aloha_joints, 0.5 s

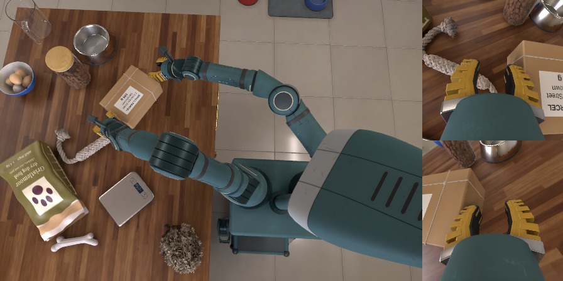R joints -36 86 44 48 121 -24 10, 503 513 112, 22 80 -56, 92 -36 -14, 43. L joints 57 5 -13 121 140 15 26, 272 686 119, 45 61 -66, 82 -57 3, 44. Torso joints 96. Camera -26 271 1149, 23 1 -97, 5 -100 0
[1.001, 0.086, -0.231, 2.108, 2.442, 0.256, 0.446, 0.50, -0.634, 1.499, 0.760, 0.842, 2.114, -0.420, 0.183, 0.49, 0.096]

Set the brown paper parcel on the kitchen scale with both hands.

[1.132, -0.021, -0.350, 2.258, 2.279, 0.375, 0.557, 0.50, -0.698, 1.414, 0.694, 1.065, 2.106, -0.313, 0.286, 0.49, 0.096]
